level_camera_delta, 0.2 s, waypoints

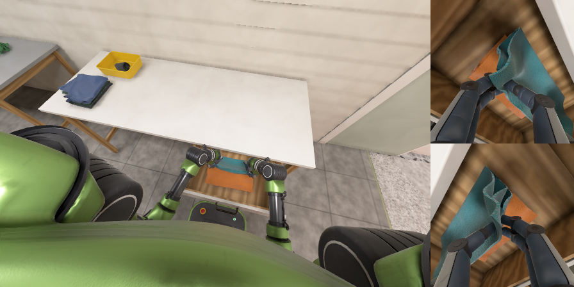R 194 793 253, -4 100 6, 55 8 -83, 4, tips 0 -17 145, 12 5 147, -12 4 147. L -5 793 299, 7 100 4, 85 -8 52, 0, tips 0 12 144, 12 -2 146, -12 0 145. Base. Camera 1583, 0 88 48, 100 0 0

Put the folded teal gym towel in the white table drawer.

R497515484502500502496t500516493i500487493m500486493 L496515484501500498500t500487495i500511494m500510495 B500500500
